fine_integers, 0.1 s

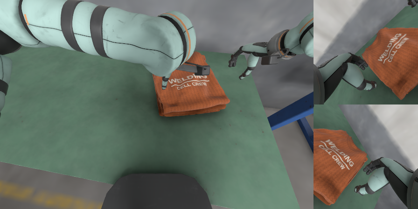R 502 -273 189, 1 0 -100, 98 21 1, 46, tips 12 10 105, 18 69 106, 3 68 106. L 459 -22 189, 1 0 -100, -100 -3 -1, 46, tips 12 -10 104, 18 -69 105, 3 -69 105. Base. Head 0 45. Camera 187 -1 470, 53 0 -85, 0 -100 0
50162,-27279,18930,19719,24351,157,4627,1223,970,10474,1754,6866,10550,329,6848,10568,45926,-2248,18852,-22436,21836,-139,4631,1230,-1005,10429,1759,-6866,10493,329,-6924,10481,0,0,0,6,7857

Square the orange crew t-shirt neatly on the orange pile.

50614,-27478,19251,19747,24353,-2,4636,1230,957,10473,1760,6899,10569,325,6829,10564,46304,-1959,19127,-22502,21898,36,4626,1238,-1043,10428,1766,-6916,10492,321,-6976,10477,0,-1,-1,9,7842
